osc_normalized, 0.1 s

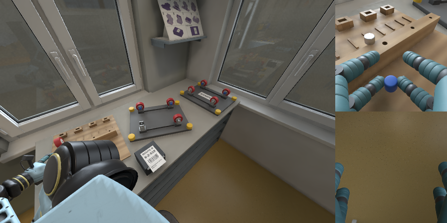R 172 -338 573, 1 0 -100, 99 16 1, 112, tips 19 -66 131, 19 66 131, -19 66 131, -19 -66 131. L -46 619 734, 80 46 -39, 53 -84 10, 27, tips 18 22 131, 19 -22 131, -19 -15 130, -19 15 130. Base. Head 44 41. Camera 110 58 1266, 54 53 -65, 70 -72 0

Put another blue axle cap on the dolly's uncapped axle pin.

[0.000, 0.000, 0.000, 0.000, 0.000, 0.000, -1.00, 0.000, 0.000, 0.000, 0.000, 0.000, 0.000, 0.000, 0.000, 0.000, 0.000, 0.000, 0.000, 0.162, -0.047, 0.028, -0.090, 0.014, -0.037, 0.51, 0.000, 0.000, 0.000, 0.000, 0.000, 0.000, 0.000, 0.000, 0.000, 0.000, 0.000, 0.000, 0.000, 0.000, 0.000, 0.000, 0.000]
